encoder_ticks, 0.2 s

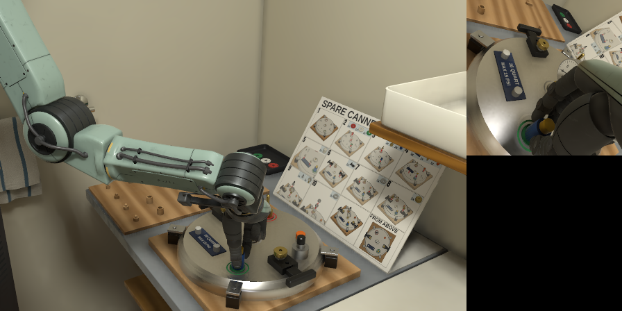R joints 102 22 70 36 -96 -96, 97 -502 90, -1 1 -100, 100 -6 -1, 16, tips 18 37 148, 31 72 150, 8 72 149, -13 50 69. Torso joints 800. Base. Camera -766 -605 696, 90 13 -41, 15 -99 3
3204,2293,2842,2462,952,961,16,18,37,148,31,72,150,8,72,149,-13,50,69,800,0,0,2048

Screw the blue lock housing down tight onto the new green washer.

3214,2209,2965,2460,1064,1170,1,22,56,142,29,61,146,8,64,145,-13,51,67,800,0,0,2048
